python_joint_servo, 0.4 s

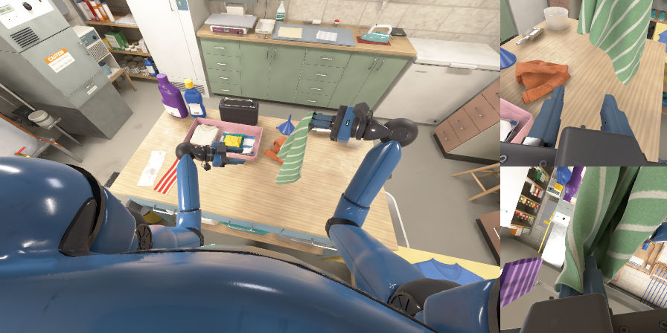R joints 11 25 121 74 -98 111, 543 -90 472, 33 90 -27, -82 14 -55, 6. L joints 19 3 112 69 -95 -71, 500 142 261, 37 -85 -37, -93 -36 -10, 45. Torso joints 840. Base. Camera 98 15 851, 52 11 -85, 21 -98 0
right.servo_j([0.193, 0.439, 2.107, 1.287, -1.711, 1.938])
right.gripper.move(0.006)
left.servo_j([0.333, 0.045, 1.961, 1.198, -1.660, -1.246])
left.gripper.move(0.045)
torso.move(0.840)
base.move(0.000, 0.000, 0.000)

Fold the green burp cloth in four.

right.servo_j([0.197, 0.456, 2.109, 1.302, -1.721, 2.021])
right.gripper.move(0.000)
left.servo_j([0.318, 0.042, 1.851, 1.250, -1.636, -1.254])
